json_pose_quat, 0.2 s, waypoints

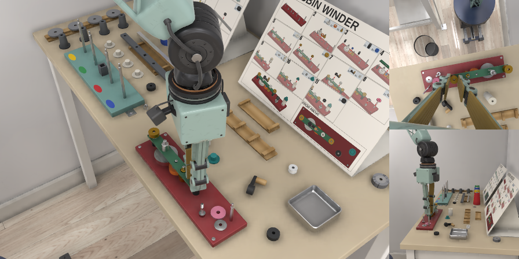R 671 -374 894, 0 0 -100, 32 95 0, 24. Camera 358 -846 1602, 39 59 -71, 83 -56 -1
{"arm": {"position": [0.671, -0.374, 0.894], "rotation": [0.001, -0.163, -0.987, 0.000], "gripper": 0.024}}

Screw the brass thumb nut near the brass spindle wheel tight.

{"arm": {"position": [0.671, -0.374, 0.896], "gripper": 0.039}}
